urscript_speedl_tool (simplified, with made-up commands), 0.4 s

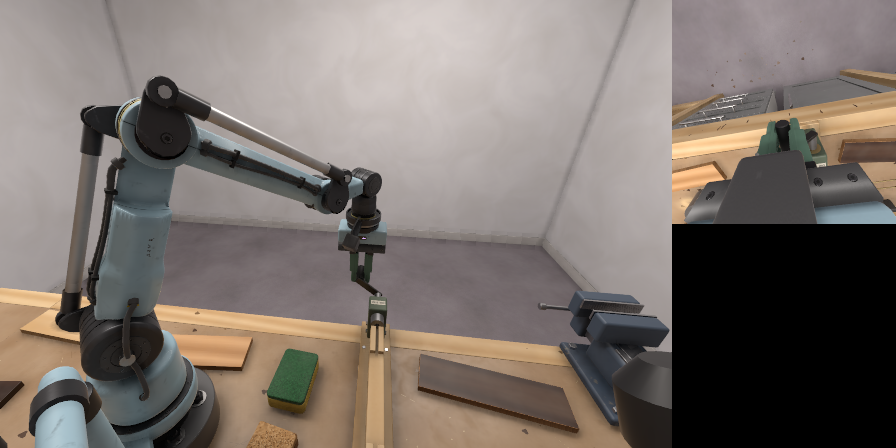R 55 395 523, 0 100 0, 99 0 -14, 18. Camera 1396, 0 46 89, 100 0 0

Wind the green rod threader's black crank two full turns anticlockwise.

speedl(in_tool([-0.002, 0.103, -0.048, 0.00, 0.00, 0.00]), a=5)
rq_move(221)
